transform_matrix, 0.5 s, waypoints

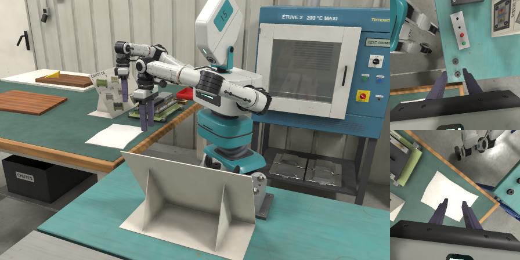R 399 -380 1122, 0 0 -100, 44 90 0, 45. L 453 3 1105, 0 0 -100, 80 61 0, 49. Base. Camera 1010 1245 1622, -50 -78 -37, -84 54 1
right matrix: -0.900 0.435 0.002 0.399 0.435 0.900 0.001 -0.380 -0.001 0.002 -1.000 1.122; gripper: 0.045
left matrix: -0.606 0.796 0.001 0.453 0.796 0.606 -0.001 0.003 -0.001 0.000 -1.000 1.105; gripper: 0.049
base: 0.000 0.000 0.000

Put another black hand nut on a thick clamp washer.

right matrix: -0.901 0.435 0.002 0.399 0.435 0.901 0.002 -0.380 -0.001 0.003 -1.000 1.123
left matrix: -0.619 0.785 0.006 0.455 0.785 0.619 -0.002 0.007 -0.005 0.003 -1.000 0.918
